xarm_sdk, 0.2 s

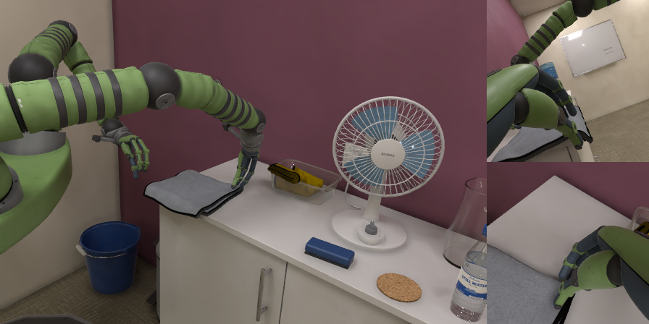R 651 249 827, -31 -7 -95, 55 80 -24, 25, tips 15 21 147, 23 62 144, 6 62 144. L 334 294 843, 32 -68 -66, -49 48 -73, 30, tips 15 -18 147, 23 -63 144, 6 -64 144. Camera 490 -1028 1429, 13 92 -38, 99 -11 7
right.set_servo_cartesian([651.5, 249.2, 826.6, -166.0, -12.0, 142.8])
right.set_gripper_position(182)
right.move_thumb(14.9, 21.3, 146.6)
right.move_index(22.9, 61.7, 143.7)
right.move_middle(6.1, 61.7, 143.7)
left.set_servo_cartesian([334.3, 294.3, 842.9, -132.0, -10.7, -145.7])
left.set_gripper_position(217)
left.move_thumb(14.8, -18.5, 146.6)
left.move_index(22.9, -63.3, 144.1)
left.move_middle(6.1, -64.0, 144.0)

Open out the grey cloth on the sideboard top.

right.set_servo_cartesian([651.4, 249.4, 827.5, -166.0, -12.0, 142.8])
right.set_gripper_position(198)
right.move_thumb(14.9, 18.8, 146.6)
right.move_index(22.9, 62.8, 143.5)
right.move_middle(6.0, 62.9, 143.4)
left.set_gripper_position(216)
left.move_thumb(14.8, -18.4, 145.8)
left.move_index(22.9, -63.2, 144.1)
left.move_middle(6.1, -63.9, 144.0)
